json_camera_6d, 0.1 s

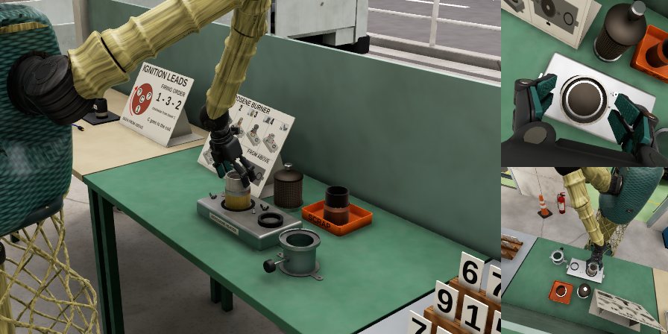R -41 29 1972, 27 75 60, 71 26 -66, 96. Base. Camera 909, 0 -93 -37
{"arm": {"position": [-0.041, 0.029, 1.972], "rotation": [0.651, -0.602, 0.463, 0.709, 0.262, -0.655], "gripper": 0.096}, "base": [0.000, 0.000, 0.000]}

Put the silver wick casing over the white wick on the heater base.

{"arm": {"position": [-0.044, 0.015, 1.950], "rotation": [0.643, -0.599, 0.477, 0.717, 0.253, -0.649], "gripper": 0.112}, "base": [0.000, 0.000, 0.000]}
